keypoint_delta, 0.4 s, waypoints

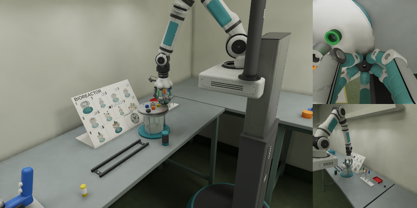R 27 494 1241, 0 100 0, 100 0 -5, 21, tips 0 -19 146, 17 -6 146, 11 14 146, -11 15 146, -18 -5 146. Base. Camera 673, -1 38 92, 100 4 0

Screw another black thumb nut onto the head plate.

R499496500497499500506499500t500499500i501500500m500501500r499500500l499500500 B500500500
